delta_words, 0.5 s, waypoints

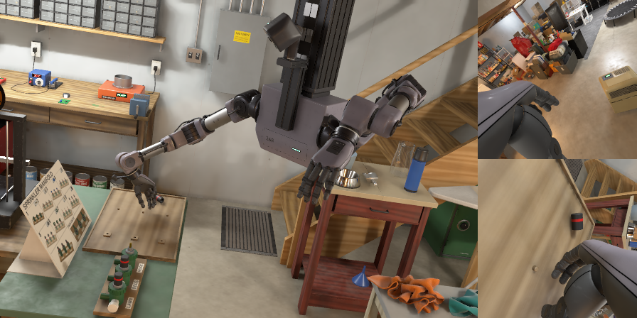R -237 1091 2113, 39 70 -60, 52 36 77, 40, tips 15 19 124, 23 74 125, 5 75 125, -11 40 66, -27 37 59. L 280 513 1209, 0 100 0, 63 0 77, 96, tips 15 12 123, 26 -105 124, 5 -106 125, -16 -106 122, -40 -102 103. Base. Camera 1148, 6 36 93, 99 -16 0

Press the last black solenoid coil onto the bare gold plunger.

R right 31 up 1 away 143 tipaway 22 cw 13 tipright 6 close 1t500499500i500500500m500500500r500500500l500500499 L right 0 tipaway 0 B500500500
